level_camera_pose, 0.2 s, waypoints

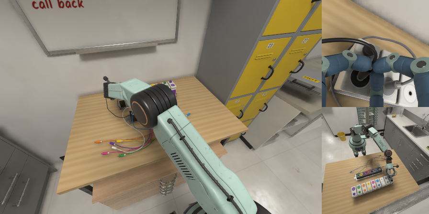R -287 501 683, -17 58 80, 97 -4 24, 3, tips 0 -14 133, 5 2 135, -7 6 131. Base. Camera 647, 0 70 72, 100 0 0
R428625421483558580597496524003t500500500i500500500m500500500 B500500500

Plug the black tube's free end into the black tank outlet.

R429627420481560578597498524000t500506497i491496494m502497498
